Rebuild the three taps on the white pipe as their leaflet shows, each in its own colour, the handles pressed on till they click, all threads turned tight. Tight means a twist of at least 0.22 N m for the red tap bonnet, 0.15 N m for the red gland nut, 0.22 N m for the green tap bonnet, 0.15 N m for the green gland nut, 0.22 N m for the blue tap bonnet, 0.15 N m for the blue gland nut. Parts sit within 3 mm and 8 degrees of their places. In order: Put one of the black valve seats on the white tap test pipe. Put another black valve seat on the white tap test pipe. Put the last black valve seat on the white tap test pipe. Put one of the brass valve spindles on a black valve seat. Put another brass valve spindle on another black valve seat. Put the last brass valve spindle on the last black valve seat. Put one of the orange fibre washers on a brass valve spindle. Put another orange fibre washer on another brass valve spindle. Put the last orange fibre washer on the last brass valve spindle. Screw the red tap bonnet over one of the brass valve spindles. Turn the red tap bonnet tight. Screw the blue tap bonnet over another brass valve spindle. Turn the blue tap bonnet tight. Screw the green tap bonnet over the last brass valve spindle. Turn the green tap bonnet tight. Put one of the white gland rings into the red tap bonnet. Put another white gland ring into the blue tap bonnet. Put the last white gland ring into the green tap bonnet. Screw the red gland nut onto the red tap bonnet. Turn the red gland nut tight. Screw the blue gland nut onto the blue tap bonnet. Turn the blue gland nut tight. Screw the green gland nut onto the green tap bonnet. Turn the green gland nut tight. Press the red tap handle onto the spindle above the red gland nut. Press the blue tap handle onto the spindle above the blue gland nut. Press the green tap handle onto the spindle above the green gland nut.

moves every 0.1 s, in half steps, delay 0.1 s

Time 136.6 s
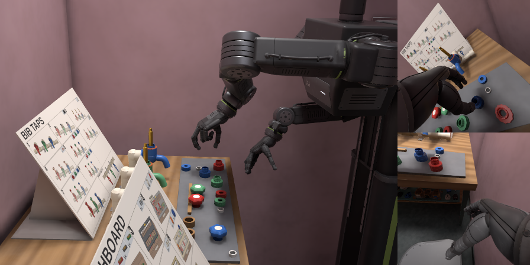C519 R560646582508584447412531536081t513490603i518589604m503590605r489590602l476588586e651587598 L512614553500600499598500519042t512487604i520432605m505433605r492466555l482467549e528535492

L549552541502526500500e509562527
L534538528502518500500e507546515
L519522515e505532507
L511510506e503516504
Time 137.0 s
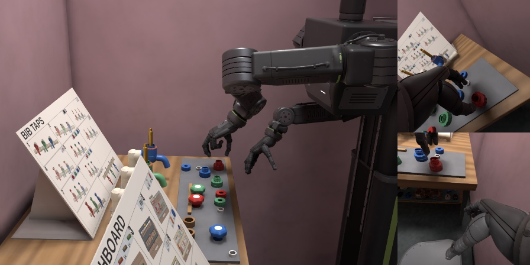C519 R560647582508584447412531536081t513490603i518589604m503590605r489590602l476588586e651587598 L522624562501600500600499502043t512489604i520433605m505433605r492467555l482467550e529545497

L504502501500502502500
hold
hold
hold
